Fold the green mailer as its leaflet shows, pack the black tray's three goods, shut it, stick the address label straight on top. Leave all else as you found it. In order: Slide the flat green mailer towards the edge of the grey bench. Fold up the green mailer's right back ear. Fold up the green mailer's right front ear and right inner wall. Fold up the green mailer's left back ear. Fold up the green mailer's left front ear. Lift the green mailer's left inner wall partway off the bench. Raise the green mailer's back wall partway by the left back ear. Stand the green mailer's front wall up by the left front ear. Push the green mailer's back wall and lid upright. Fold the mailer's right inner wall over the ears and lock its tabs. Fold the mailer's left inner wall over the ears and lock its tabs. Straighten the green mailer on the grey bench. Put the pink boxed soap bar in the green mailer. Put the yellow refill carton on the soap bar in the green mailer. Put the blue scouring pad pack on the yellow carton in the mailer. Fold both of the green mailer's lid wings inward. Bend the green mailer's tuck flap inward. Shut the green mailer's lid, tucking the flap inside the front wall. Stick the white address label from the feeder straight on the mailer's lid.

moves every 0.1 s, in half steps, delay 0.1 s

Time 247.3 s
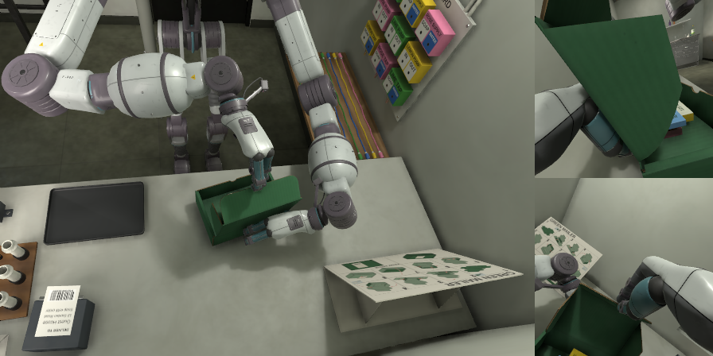C559 R523673353517591462537459417006t521544653i530567656m505573655e391663399 L532736343456589511581534547070t521487653i530397654m505397654e577703457

R531492435532500514500i499519498m500516499e565460482
R531492435528500511500i499509498e564462484
R518492459517500507500
hold
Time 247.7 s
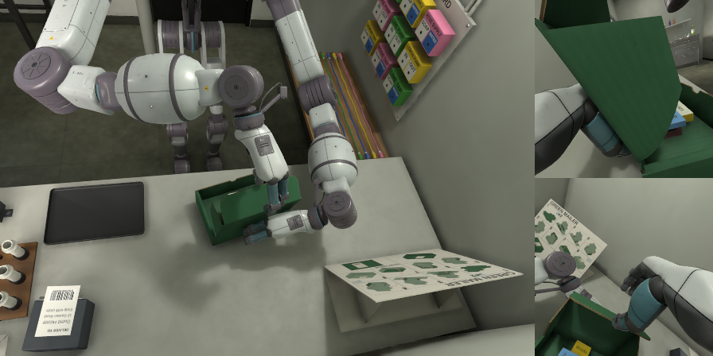C559 R528671342507599485540484410061t522517653i530598655m505599655e403653395 L533736343456589511581534547070t521487653i530397654m505397654e577703457

hold
hold
hold
hold
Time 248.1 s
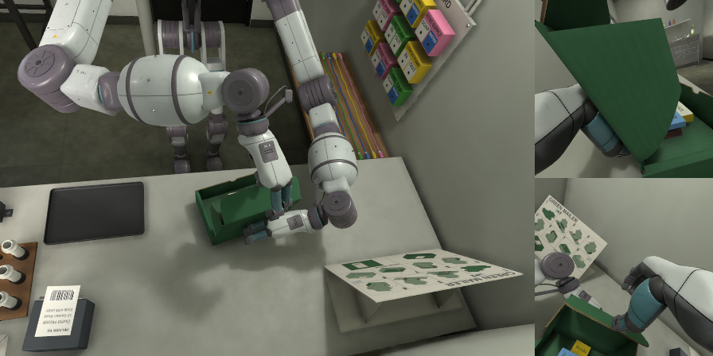C559 R528670340505599488540487410064t522516653i529600654m505600654e405652394 L532736344456589511581534547070t521487653i530397654m505397654e577703457

R502504498
hold
R500502500
R500500500
